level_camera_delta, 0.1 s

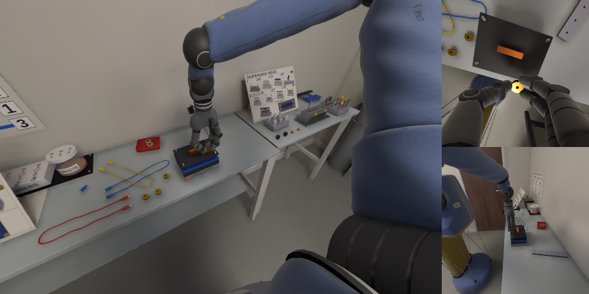R -59 437 491, 0 100 0, 73 0 68, 12, tips 0 -17 176, 15 16 178, -15 19 178. Base. Camera 592, 0 66 75, 100 0 0

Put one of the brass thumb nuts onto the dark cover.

R535502520501471499488t500512496i500491497m500491497 B500500500
